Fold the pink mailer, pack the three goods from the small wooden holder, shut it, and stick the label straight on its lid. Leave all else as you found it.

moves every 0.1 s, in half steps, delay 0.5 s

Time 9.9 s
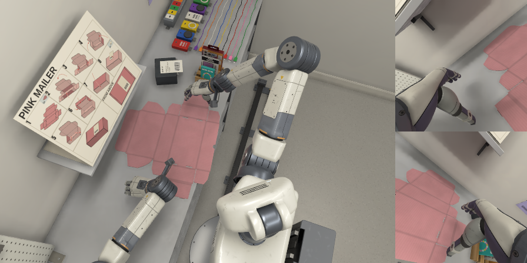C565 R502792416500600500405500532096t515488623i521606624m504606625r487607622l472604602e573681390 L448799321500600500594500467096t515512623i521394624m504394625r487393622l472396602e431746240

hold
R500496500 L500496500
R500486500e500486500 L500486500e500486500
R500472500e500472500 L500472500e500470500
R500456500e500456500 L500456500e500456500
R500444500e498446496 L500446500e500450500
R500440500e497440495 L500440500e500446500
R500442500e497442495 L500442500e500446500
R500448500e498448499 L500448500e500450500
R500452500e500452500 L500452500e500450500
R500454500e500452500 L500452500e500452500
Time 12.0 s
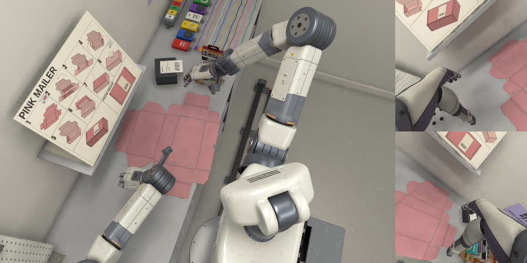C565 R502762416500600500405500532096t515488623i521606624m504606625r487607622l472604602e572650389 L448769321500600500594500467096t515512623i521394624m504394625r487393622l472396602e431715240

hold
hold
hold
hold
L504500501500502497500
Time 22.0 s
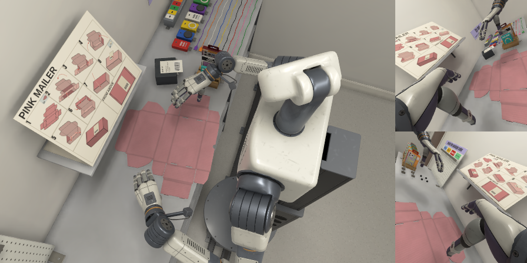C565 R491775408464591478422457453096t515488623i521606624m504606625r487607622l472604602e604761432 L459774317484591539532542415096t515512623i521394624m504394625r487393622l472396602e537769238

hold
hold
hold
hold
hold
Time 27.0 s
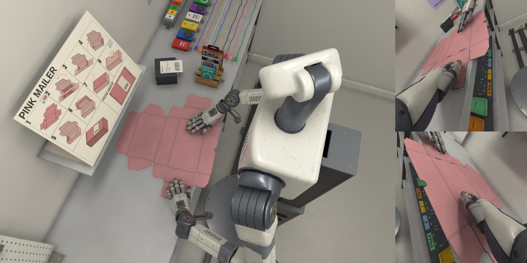C565 R515848407490599496408489462032t555604574i526645595m502657597r481647596l461620589e613766412 L485848312497599510525510404032t555396574i527355595m505343597r483354596l460379587e552770243

R527506439m504494507r501498502e518494449 L507504440i500502502m498507508r500503503
R520506456m503494507r501499501 L503506457i500502503
R513506476i501500500m503493508r501499500 L501506474m498507508
R509508487m502493508 L502506486m498508509r500502502
R507508495m502493508r501500499
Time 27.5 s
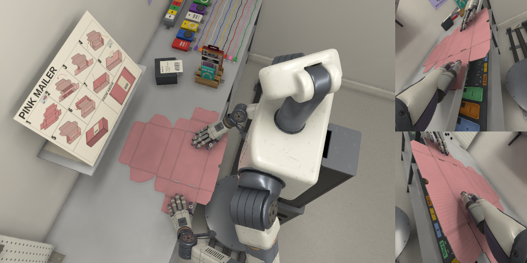C565 R522847389490599496408489462031t555604574i527644596m504656598r482645597l461621588e620765397 L487848295497599510525511404031t555396574i527356596m505344598r482354597l461380589e554762233

Ri499499500m502492508r501500498 Li501501502m499509510
Ri499500500m502492509r502500498 L501506493
Rr502501497 Li501501501m499510511
Rm502492509r501502495
R501500496r501503494 L500498497m499511512
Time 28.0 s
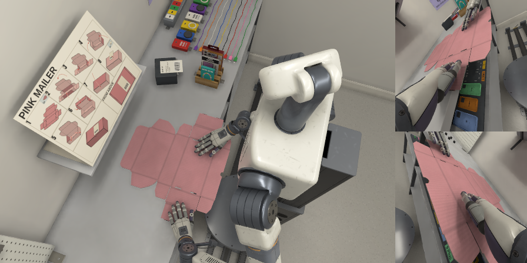C565 R524847383489599496408488462030t555604574i528644597m505655600r482644599l461621588e622764393 L488847290497599511525511404031t555396574i526356597m504344599r482355597l460379588e555761230

R497492495m502491510r500503494 L500490503
R492484493502498494500r500500501 L498484509i500501501m499511511
R491480492m503492508r499498504l500499501 L495480509i499500500r500499499
R511464491504496490500m503493507l499502497 L475470507498502499500i499499499m499508507
R540444487506492487500m502497502 L448460502503504500500i500499499
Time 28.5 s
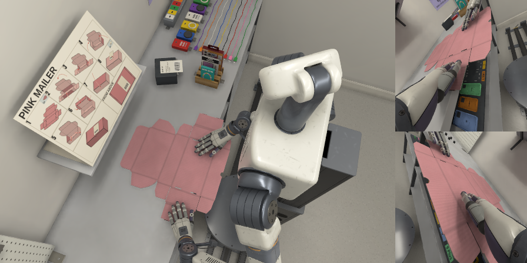C565 R524847383489599496408489462031t555604574i527644597m504655600r483646596l461621588e622764393 L488847290497599511525511404030t555396574i527357597m504345600r482355598l460379588e555761230

R572442478509490481500m500503497e553454491 L415468503509506502500m500497498e441516504
R591458465510488479500m498507493e559444490 L397486500511506502500m501492493e423528518
R600476452510488479500m498507493e557442478 L387504505514508502500m501492492
R599486441509488481500l500502497e552442479 L382510511514512502500m501495494
R580500445507490485500e539456486 L382514514513514503500
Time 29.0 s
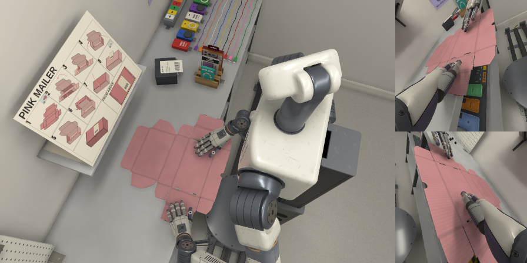C565 R526840381495600498409494460026t555604574i527644597m507645611r482645597l461620589e624763389 L484841292497599510524511404025t555396574i527356597m503357611r482356598l460379588e552760229

R555518458505492488500e519476490 L384514518513514503500
R527538481 L387518521511514502500
R508552494501498496500 L388520525511514502500
R493558502 L404530533510512501500
R486556504 L425540546509508502500
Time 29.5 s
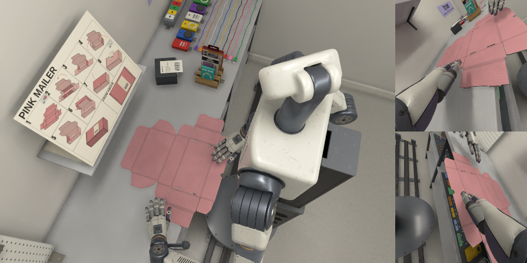C565 R548834370509599505413511452030t555604574i527644597m505653603r482645597l461621588e637750385 L458841294497598521516521404030t555396574i527356597m504347602r482355598l460379588e530767236

R489540504 L464536569506510500500l500501500
R495520503 L495520591503512500500
L518508601502514501500
Rm499500500 L523502605503514503500l499496495
R500502500 L521504598504514501500
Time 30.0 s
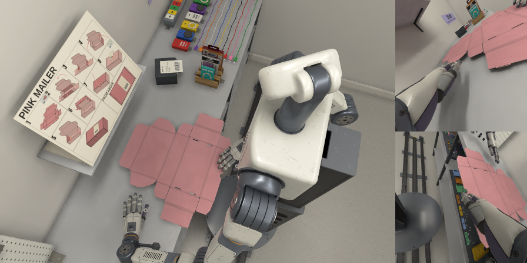C565 R550845368512599507415514450030t555604574i527644597m505654602r482645597l461620588e634753385 L434847301498595530506530405030t555396574i527356597m504347602r482355598l460379588e503770253

Rm498499500 L516504594506514500500
L514506587507514498500
R500498500 L516506585507514498500
R507478498m499498502r500499501 L513504561506510500500
R511452496 L506502532
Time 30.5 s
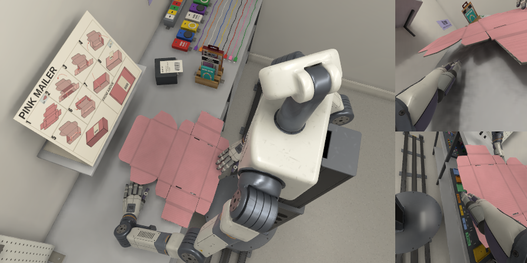C565 R550847368512599507414514450030t555604574i527644597m505654602r482645597l461620588e633754386 L436849323501594533495533406030t555396574i527356597m504347602r482355598l461380589e498771267

R493436499499504504500
R462436504495506509500m500501500
R421456511491508516500e478524504
R392482517490510521500m501501499r500501500e454550513
R379504520489512522500e439562516
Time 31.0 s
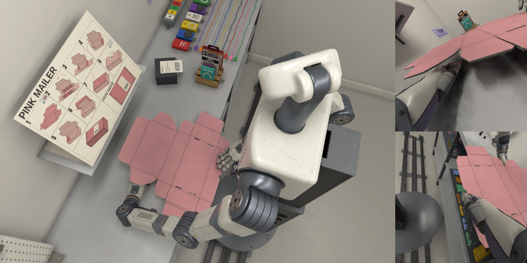C565 R550844368512599507414514450029t555604574i527644597m504652603r482644598l461621588e635752385 L439851340505593537487537408030t555396574i527356597m504347602r482355598l460380588e494771278

R382514519489512522500e435562520
R416534514491508516500r500500499e445548518
R457558507r500499500
R496568505499502504500
R513562506
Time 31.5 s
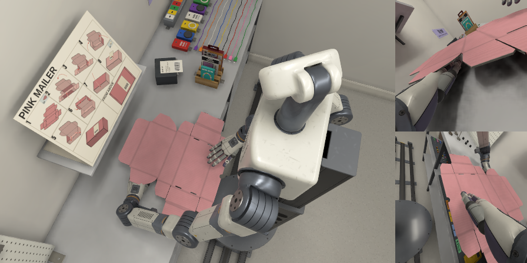C565 R532835370500600500410500456029t555604574i527644597m504653602r482645597l461621588e629758387 L439850340505593537487537408030t555396574i527356597m504347602r482355598l460379588e493771279

R516542506r500499501
Rr500499502l500499501
Ri500500499m499494508r500496505l499502497
Rm499492510r500495507
Ri500498502m499491511r500495506 L500498500
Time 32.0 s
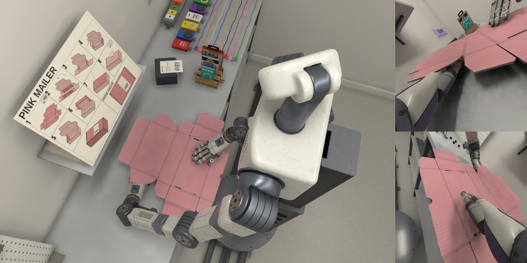C565 R521846372491599496409490460032t555604574i527644597m505657597r482647595l461621588e621765392 L439851340505593537487537408030t555396574i527356597m504347602r482355598l460379588e494771278

Rm499490512r500495507 L500490506501506498500
Rm499490513r500494507 L501472517507516498500
Ri499498503m499489513r500494507 L502452523507520498500
Ri499497503m499489513r500494507l500502497 L511436512500516500500
Ri500497503m500490512r501492509 L520428499492508501500
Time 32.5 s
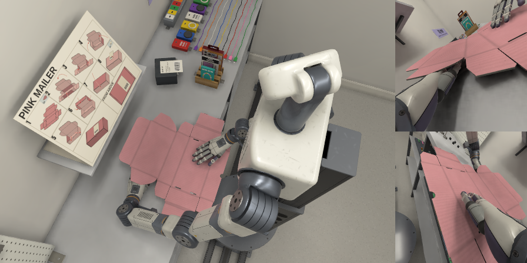C565 R522848373488599496409487460033t555604574i527645594m505659595r482649593l460621588e620765394 L439851340505593537487538408030t555396574i527356597m504347602r482355598l460379588e494771279

Rm499489513r501492510 L534420485487502502500t501500500e552518416
Ri500497504m499488514r500491510 L551414478485500502500
Rm498487514 L570414471483500504500t500499499
Rm498487514r499493508 L587426470487500502500t502499498
Ri499500501m498487513r499492508 L598446466493500502500l500501500
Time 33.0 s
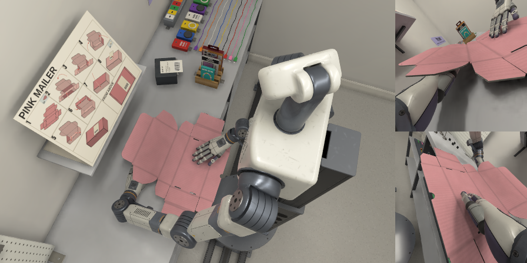C565 R521847373487599495410486460032t555604574i527643596m505658596r482648594l461620588e621765395 L441840342509592537477539411030t555397575i527356597m504347602r482355598l460379588e495771275

Ri499500500m497487513 L608474464t503500498
L608504464t505501498
Ri499498502r499495504 L601538466l499496495
Ri499500500m496487512r499496504 L583558472t506502499
Rr499496503 L561570479t505502500
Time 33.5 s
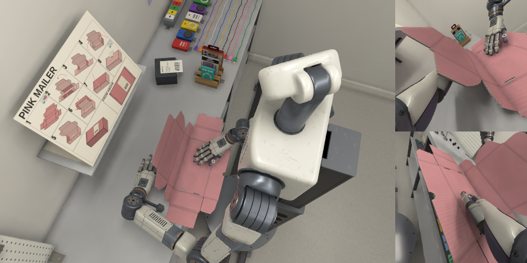C565 R522848372488599495410487459030t555604574i527643598m506654601r483644599l461620588e621765395 L457823335506596527477528407029t552395575i527356597m504347602r482355598l460380588e510772253

Ri500500499r499497503 L536562489t504502501
Ri500501499 L517540496
Ri500501499m496487512r500498503 L506516500t502502502
Lt502502502
Rr500498502 Lt501502502
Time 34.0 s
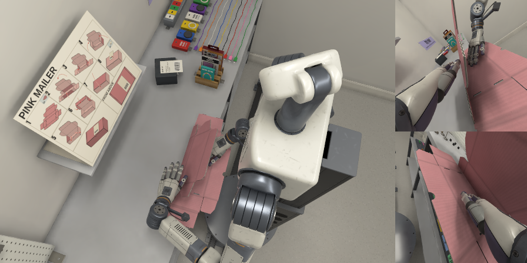C565 R522847372487599496410487459029t555604574i526642598m505653602r482642600l461620588e621765395 L479830328507596527477528407028t555395572i527356597m504347602r482355598l460380589e527771243

Ri501500500m495487513 Lt502502502
Rr500498501 Lt503502502
Rr500499501 Lt504502502
Rr500498502 Lt501501502
Rm495486514r500499502 Lt499501501
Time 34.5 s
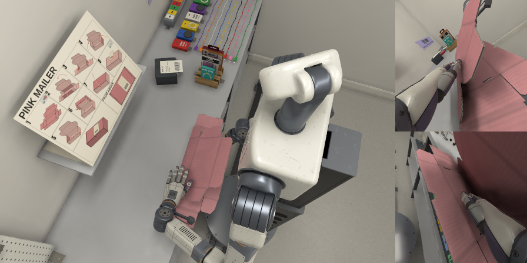C565 R522847372488599496410487459030t555604574i526643597m505654601r482643599l461621588e621765395 L481835327507596527477528407030t557396573i527356597m504347602r482355598l460380588e529772244

Rr500498502 Lt501501501
Rr500499502 Lt499500501
Rm494486513r500499501
Rm494487513
Rm494486513r500499500 Lt502501501l500498497
hold
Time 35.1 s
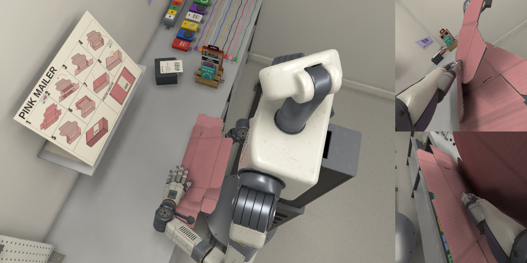C565 R522848372488599496410487459030t555604574i527644597m505654601r482644599l461621588e621765395 L481835327507596527477528407030t556397575i527356597m504347602r482355598l460379588e529772244

Rr500500501 Lt502501500
Rm495485514r500499502l500499501 Lt502501500
Rm495484514r500499501l499502497 Lt501501500
Rr500498502
Rr500500499
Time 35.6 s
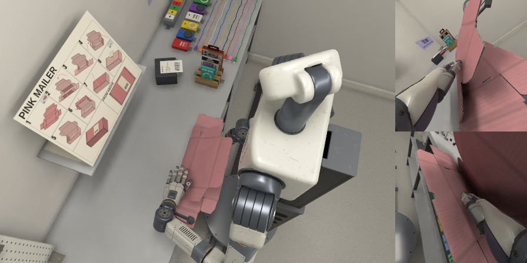C565 R522848372488599496410487459030t555604574i527644597m505654601r482644598l461621588e621765395 L481835327507596527477528407030t556396575i527356597m504347602r482355598l461380588e529772244

Rm495484515 Lt502501500
Lt503501500
Rl500502497
Rm494483515r500501500
L499500502t502501500
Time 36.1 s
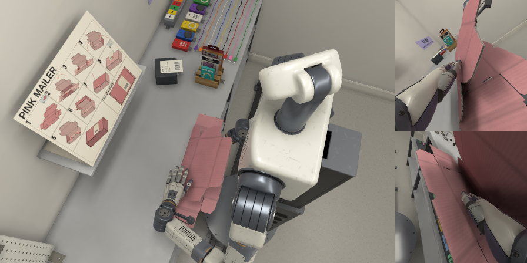C565 R522847372488599496410487459030t555604574i527643597m505654601r482644598l460620588e621765395 L481835327507596527477528407030t556397574i527356597m504347602r482355598l461380588e529772244

L489472504500496500500
Rm495483515 L474438509500490500500
L450430515499488502500t503501500
Rm495483516 L430448519e457504519
L422476522500498500500
L428494522t500501500
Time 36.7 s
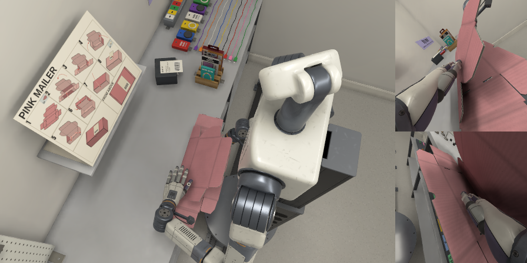C565 R522847372488599495410487459030t555604574i527643597m504654601r482645597l461620588e621765395 L481835327507596527477528407030t556397574i527356597m504347602r482355598l461380588e529772244

L439508518t498499501
Rm496483515 L446516516t497499501
Rm497483515 L453522515503500500500t496498500
L455528512t498499500
L446538501507504498500
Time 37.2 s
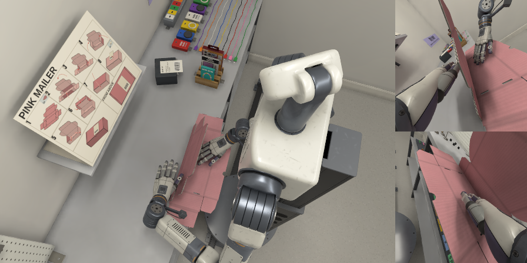C565 R522847372487599495410487459030t555604574i527643597m503654602r482645597l461620588e621765395 L468824330505596527483528405031t559398574i527356597m504347602r482355598l461379588e519772247

Rm498484515 L434546488510508498500t501500500
Rm499484515 L426540454510508498500
L429528423508508499500
Rm499484515 L439514394t501500500
Rm499484514 L448504383
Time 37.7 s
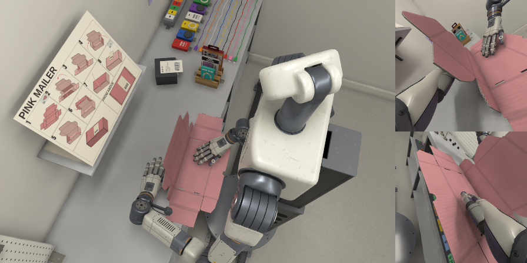C565 R522847372487599495410486459029t555604574i527643597m502653602r482645597l461620588e621765395 L456828334506596529482529406029t555396575i527356597m504347602r482355598l461379588e510773255

Rm500484514 L458498378497500500500t501500500
L468494379496498499500t499500500
R511514496502504489500 L506488396489492501500
R520514489502510489500m500484514 L550478419483484501500t499500500
R519508485502512489500m500484515e509494450 L594472444476478503500
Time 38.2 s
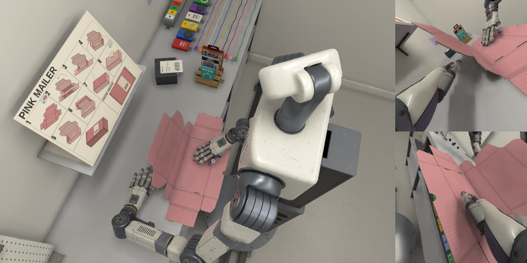C565 R522847373487599495410486459030t555604574i527643597m503653602r482645597l461621588e621765395 L441835319509593535477536409030t556396575i527356597m504347602r482355598l461379588e498769257

R512498489m501484515e505498464 L612466454473476503500
R500490494e499502480 L618464462472476502500
R495486496m503485513e496504486 L620464466473476500500
R490474496504494493500m503488511e496504502 L621470473476476500500
R487456499505484494500m503488510e493504523 L625478482477478502500l500501500
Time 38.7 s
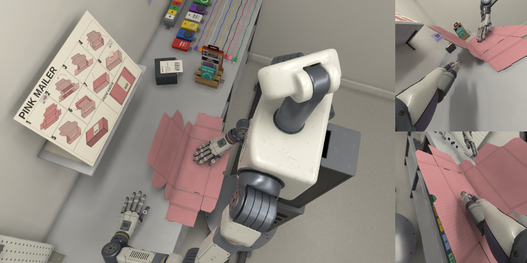C565 R523848371487599495408487463030t555604574i527643597m502654601r482645597l461621588e622764390 L442832295506596528483528406030t555396575i527356597m504347602r482355598l461379588e508765240

R482450503505472494500m503493506e484508549 L627490497482480500500
R476458509505464497500m501506495l500499501e468514570 L627500515486482501500
R472472510505460497500m499513488 L626512532490484499500l499496495
R472478510504460498500m499513487l499502497 L624518544493488499500
R474478509504460498500m499508492l499504495 L620522549494490498500e605498538
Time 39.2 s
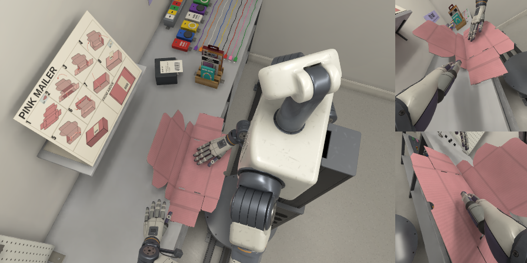C565 R522843370490599497407490464024t555604574i527643597m504642613r482645597l461621588e622764391 L469825285501600507503507400030t555396575i527356597m504347602r482355598l461379588e537754220

R474480509506462500500m500504496 L617524549496490499500e607496548
R472478508506460500500 L620524549496488499500e612492558
R472480508506460500500 L620524549496488499500e609482561
R474480509504460498500 L618524547496490499500e607476566
R472480510504462498500 L620524549496490499500e604468572
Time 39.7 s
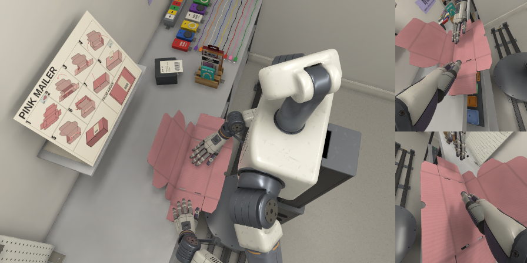C565 R516835372493600499422494438028t555604574i527643597m505651604r482645597l461619590e613768409 L498826290500600497516497401030t555396575i527356597m504347602r482355598l461380589e561749221

R476482509504466498500 L618524547496490499500e593462570
R482484505503472500500 L618524547496490499500e573458553
R487490502503482500500 L604522543496490499500e549464532
R493494502503490500500 L580516533e528474517
R496498499l500499501 L550510519498496499500e513486506
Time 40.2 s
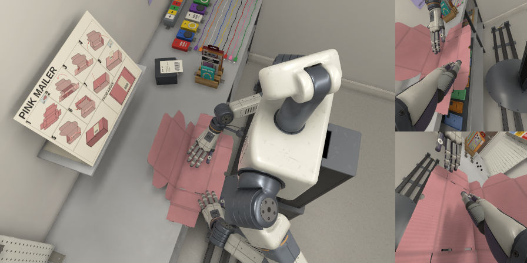C565 R510830374493600501445498416030t555604574i527643597m505653602r482645597l460621588e598769423 L526832301502600493525493403030t555396575i527356597m504347602r482355598l461380588e587745236

Rl500502497 L526506510e503494497
L512504505e497500495
hold
L500500500
hold
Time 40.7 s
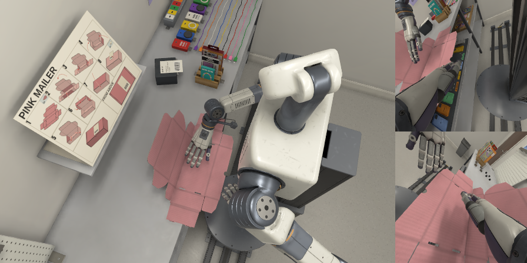C565 R507827375494600503461500408030t555604574i527643597m505653602r482645597l460621588e591769427 L549836311503599490531490406030t555396575i527356597m504347602r482355598l461379588e598737244

hold
Rt501500500l500499500
Rt513490506i498494506m500497503r500499500
Rt523464523i497485515m500486513r501495505
Rt511435540i495471523m499475518r503483514l503498502
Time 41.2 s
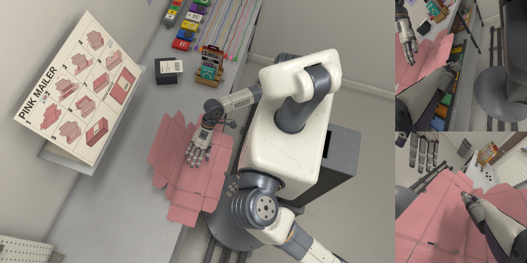C565 R507827375494600503461501408030t555604574i527643597m505653602r482645597l461621588e591769427 L552837311503599490532489406030t555396575i527356597m504347602r482355598l461379588e598737243

Rt474414544i496471520m499463518r504478517l507492507
Rt445420528m500471511r504474516l509489509
Rt448447509i499489505m500483505r502482509l506493505
Rt471473498m500491501r501486506l504496503
Rt488490497m500495500
R498508499t495496499 L503506503500498500500
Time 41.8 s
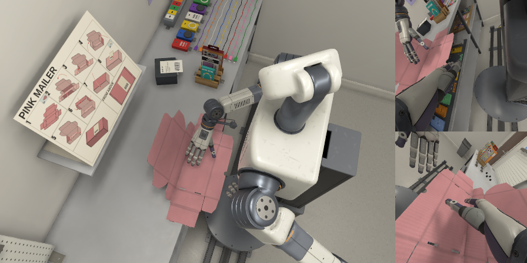C565 R507827375494600503461501408065t569542614i522617619m504626621r485629611l465614595e591769427 L551837311503599490532489406030t555396575i527356597m504347602r482355598l461379588e598737243

R489540491500494500500 L509534514500494500500e494520510
R483570486498490499500 L512562523500490500500e483540517
R484572488500490500500 L499580528500492500500e464560514
R491552495 L479578527500494500500l500501500e450568509
R498526499 L463576524e434574503
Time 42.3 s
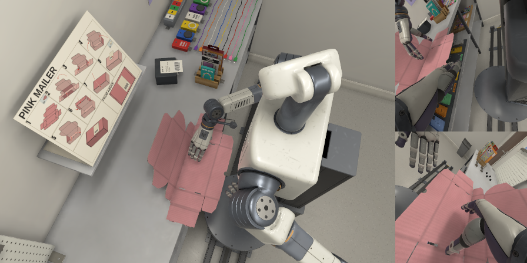C565 R506827375494600503461501408096t517488623i521606624m504606625r487608622l472605602e591769427 L552837311503599490532489406030t555396575i527356597m504347602r482355598l461379588e598737243

R504520501501500498500 L459560520e438564501
Rm499502501 L468504512l499496495e471524493
L481442507e509482484
Rt500502501m499503502 L488402505e528460480
Rm498504502 L479396506e524464481
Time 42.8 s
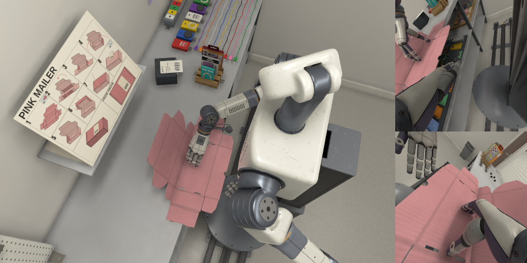C565 R504838373492600501466498406096t515487623i521606624m505605624r487607622l472605602e586772424 L550853317504599490537489408030t555396575i527356597m504347602r482355598l461381590e589750246

Rt500502501 L457402513l499496495e511482488
Rm502503501 L435416520l498495493e493506496
L415440527l497494491e471534506
R506518502 L406466529l497493490e454552516
Rm503502501 L404496528l496493490e443562522
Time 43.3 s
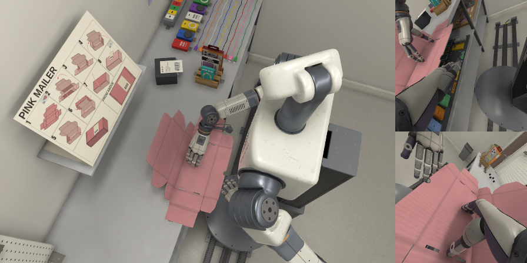C565 R503838373492600501465498406096t515488623i521606624m502606625r487607622l472605602e587772424 L545843319505599490537489408030t555396575i527356597m504347602r482355598l462382591e588749244

Rm504502501 L418516524l496494490
Rt500499500 L447518515l496496492
Rm505502501 Lr496498497l500500499
Rm505502501 Lr495497496
Rm505502501 L493502502l501501500
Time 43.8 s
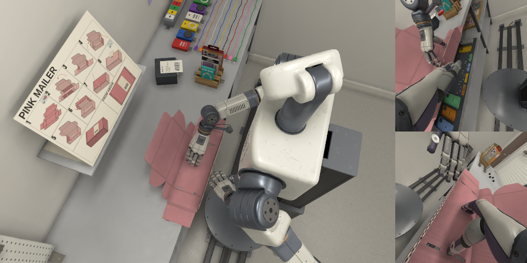C565 R503838373491600501465498406096t515489623i521606624m501607625r487607622l472605602e587772424 L529832324504599490537489408030t555396575i527356597m504347602r484356599l462379588e582756245

Rt500498499m505502501 Lr494497497l501501500
Rm506501501 L510492498r493497497l500501500
Rt499498499 L538476490r493498498l500497496
L563472483r493499498l499496495
L578482478r495499498
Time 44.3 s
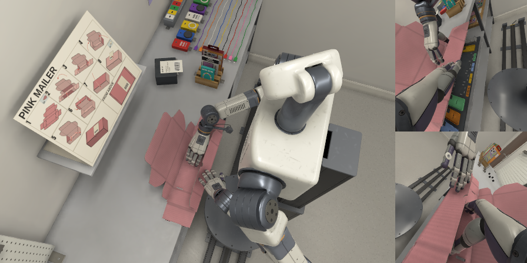C565 R503838373491600501465498407096t516489623i521606624m502607625r487607622l472605602e587772424 L523834325504599490536490407030t555396575i527356597m504347602r486356598l460379588e577760246

L568488474500496497500r497499499
L549482471501492493500
Rt499500500 L501474490503482484500r503501502
Rt499501500m503499501 L446470519504474477500r504502502
L401468546505470473500r503503503e447584552
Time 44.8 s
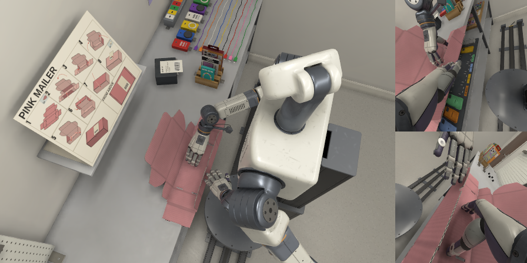C565 R503838373491600501464497407096t516488623i521606624m505608625r487607622l472605602e587772424 L532830323504599490537490408030t555396575i527356597m504347602r479354596l461380588e585753243

Rt499502500m502498500 L382466556505468473500r500502502e416602557
L394472551504470474500r498501500e405592542
Rt500503501m502497501 L415476540503476479500e417570534
Rt500504501 L449486525502486486500r500499499e449540525
Rt500505501m502496502 L473492513501492493500e476518519
